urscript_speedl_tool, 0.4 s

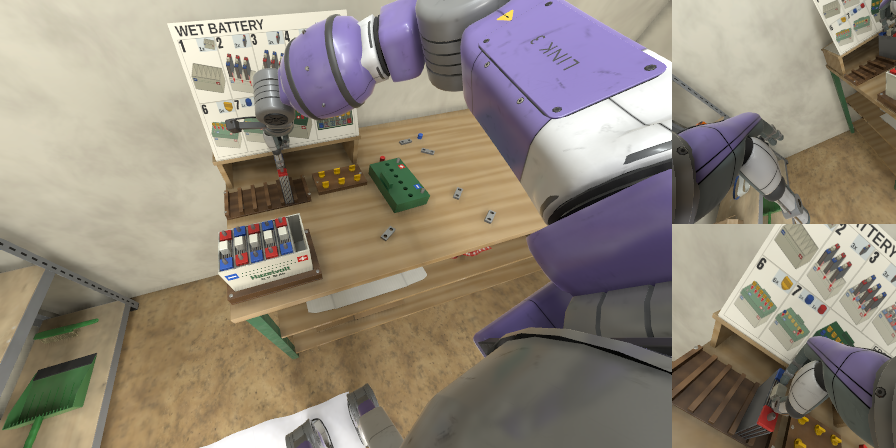R -151 385 503, 0 100 0, -30 0 96, 11, tips 15 28 125, 15 66 126, 6 44 74, -10 40 66. L -480 275 -13, 0 100 0, 46 0 -89, 96, tips 15 12 123, 21 -106 124, 4 -106 125, -13 -107 122. Base. Head -27 53. Camera 1371, 0 80 60, 100 0 0

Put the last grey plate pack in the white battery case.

speedl(in_tool([0.000, 0.001, 0.010, 0.00, 0.00, 0.00]), a=5) # right
rq_move(241) # right
set_thumb([0.000, 0.013, -0.001]) # right
set_index([0.001, -0.013, 0.000]) # right
set_middle([0.000, 0.000, 0.000]) # right
set_ring([0.000, 0.000, 0.000]) # right
speedl(in_tool([0.000, 0.000, 0.000, 0.00, 0.00, 0.00]), a=5) # left
rq_move(0) # left
set_thumb([0.000, 0.000, 0.000]) # left
set_index([0.000, 0.000, 0.000]) # left
set_middle([0.000, 0.000, 0.000]) # left
set_ring([0.000, 0.000, 0.000]) # left
set_base([0.000, 0.000, 0.000])
set_head([0.00, 0.00])
